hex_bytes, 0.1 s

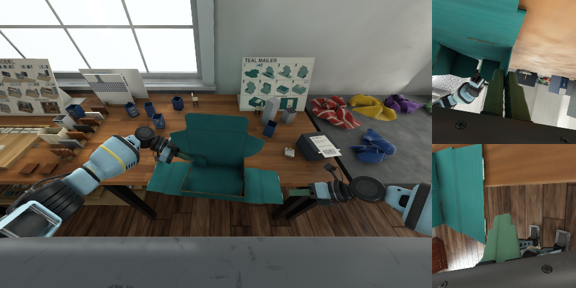R 300 550 214, -66 72 24, 75 64 17, 0. L -104 517 353, 88 44 -18, 20 1 98, 4. Base. Head 0 50. Camera 1360, 0 77 64, 100 0 0

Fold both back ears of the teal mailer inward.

7E28088FD8067FB807FFF800800800800800800FFF800800800800800
